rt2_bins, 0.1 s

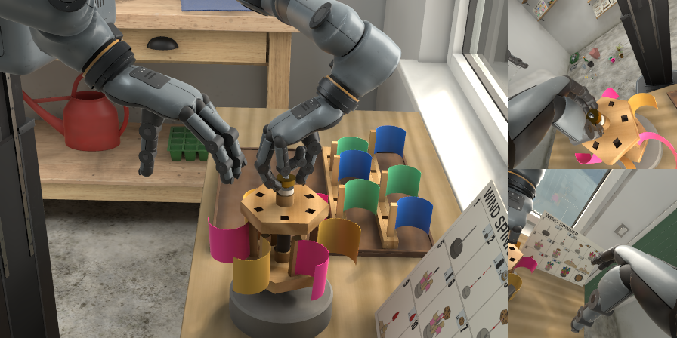R 466 -295 379, 22 1 -98, 97 6 22, 96, tips 17 -13 122, 29 106 123, 6 107 125, -18 107 121. L 513 -56 252, -3 -2 -100, 78 62 -4, 27, tips 16 -24 123, 25 -68 125, 6 -66 125, -13 -41 59. Base. Camera 827 -1048 812, -31 83 -47, 93 36 2

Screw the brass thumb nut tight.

0 128 128 128 128 128 128 0 128 128 128 128 128 128 128 128 128 128 128 128 128 128 128 128 128 172 149 128 128 128 128 128 128 128 127 128 128 128 130 128 128 128
